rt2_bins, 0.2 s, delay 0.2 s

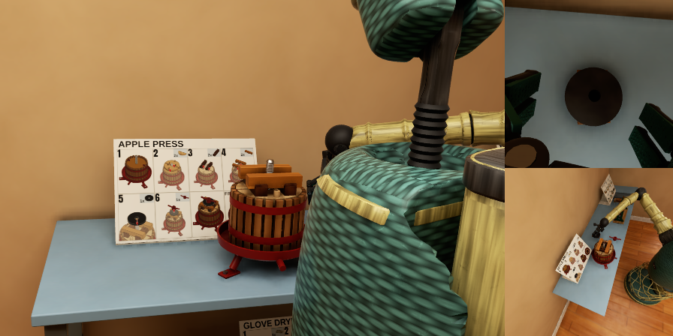R 712 -460 104, 36 -27 -89, -58 -82 1, 112. Camera -387 574 591, 80 -54 -26, -55 -83 5

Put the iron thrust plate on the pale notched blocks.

0 129 125 120 128 127 129 0
